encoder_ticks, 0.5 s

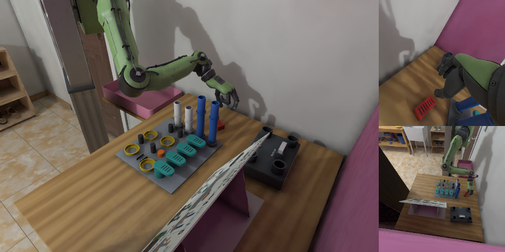R joints -13 49 114 -82 82, 411 -473 115, 12 -16 -98, 47 -86 20, 40, tips 15 19 124, 24 75 125, 7 74 125, -10 40 66. Torso joints 774. Base. Camera -123 -1153 662, 37 70 -61, 89 -46 0
1897,2605,3341,1116,2978,40,15,19,124,24,75,125,7,74,125,-10,40,66,774,0,0,2048

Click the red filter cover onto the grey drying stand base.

1841,2641,3369,1252,2845,43,15,18,124,24,75,125,7,75,125,-10,40,66,774,0,0,2048
